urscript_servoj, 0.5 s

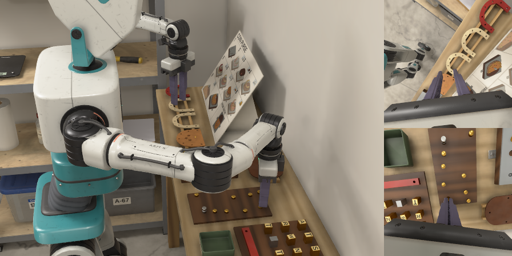R joints 91 35 -99 84 -88 82 -114, 526 -196 34, 0 0 -100, 31 95 0, 3. L joints 109 70 -100 123 100 -93 3, 366 297 126, 0 0 -100, 77 63 0, 34. Torso joints 386. Base. Camera 102 -1215 957, 17 83 -53, 98 -20 0
servoj([1.5968, 0.6194, -1.7296, 1.4696, -1.5363, 1.4305, -1.9851]) # right
rq_move(250) # right
servoj([1.9012, 1.2130, -1.7518, 2.1468, 1.7398, -1.6198, 0.0441]) # left
rq_move(186) # left
set_torso([0.386])
set_base([0.000, 0.000, 0.0000])

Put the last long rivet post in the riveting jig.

servoj([1.6646, 0.5869, -1.6884, 1.5477, -1.4924, 1.5079, -1.8775]) # right
rq_move(255) # right
servoj([1.9010, 1.2133, -1.7519, 2.1462, 1.7397, -1.6197, 0.0432]) # left
set_base([0.000, 0.000, -0.0002])
